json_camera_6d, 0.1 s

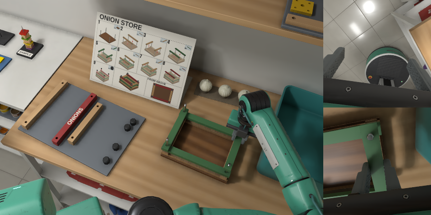R 273 110 1093, -3 58 81, 91 36 -22, 23. L -720 60 980, -2 58 81, 91 -32 25, 110. Base. Camera 1060, 2 -58 -81
{"right": {"position": [0.273, 0.110, 1.093], "rotation": [0.420, -0.730, 0.539, 0.907, 0.356, -0.225], "gripper": 0.023}, "left": {"position": [-0.720, 0.060, 0.980], "rotation": [-0.404, -0.748, 0.526, 0.914, -0.316, 0.253], "gripper": 0.110}, "base": [0.000, 0.000, 0.000]}

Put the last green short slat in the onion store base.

{"right": {"position": [0.272, 0.114, 1.099], "rotation": [0.420, -0.729, 0.540, 0.907, 0.356, -0.225], "gripper": 0.000}, "left": {"position": [-0.720, 0.060, 0.980], "rotation": [-0.404, -0.749, 0.525, 0.914, -0.316, 0.252], "gripper": 0.110}, "base": [0.000, 0.000, 0.000]}
